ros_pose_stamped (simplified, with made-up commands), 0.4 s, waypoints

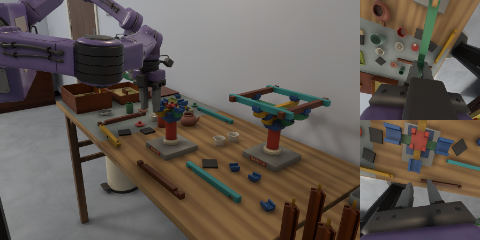R 481 -110 987, 1 0 -100, 63 -78 0, 36. L 481 160 1031, 0 0 -100, -91 -41 0, 15. Base. Camera 272 -1026 1304, 30 88 -36, 95 -32 0
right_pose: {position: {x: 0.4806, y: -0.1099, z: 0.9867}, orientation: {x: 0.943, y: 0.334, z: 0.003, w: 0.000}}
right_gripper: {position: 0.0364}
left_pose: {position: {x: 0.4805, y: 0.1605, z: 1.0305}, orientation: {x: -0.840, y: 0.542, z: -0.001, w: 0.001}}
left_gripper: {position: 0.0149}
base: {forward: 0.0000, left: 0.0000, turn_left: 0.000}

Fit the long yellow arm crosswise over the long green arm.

right_pose: {position: {x: 0.4087, y: -0.0518, z: 0.9522}, orientation: {x: 0.850, y: 0.527, z: -0.002, w: 0.002}}
left_pose: {position: {x: 0.4805, y: 0.1609, z: 1.0307}, orientation: {x: -0.840, y: 0.542, z: -0.001, w: 0.001}}
left_gripper: {position: 0.0082}
